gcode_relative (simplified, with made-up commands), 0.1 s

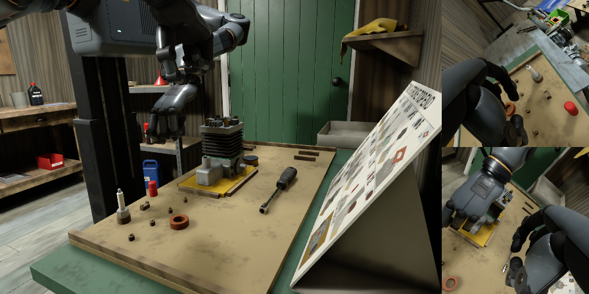R 544 -285 284, 0 0 -100, -5 100 0, 0, tips 17 35 107, 25 57 109, 6 44 75, -13 40 67. L 421 -208 152, -1 1 -100, -11 99 1, 9, tips 18 -28 108, 26 -64 109, 6 -44 75, -13 -40 66. Base. Camera 848 -650 301, -53 81 -26, 84 54 -5

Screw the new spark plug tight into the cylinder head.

T2 G91 G1 X-3.8 Y-22.2 Z-10.6 A0.1 B0.1 C4.1 S9.0
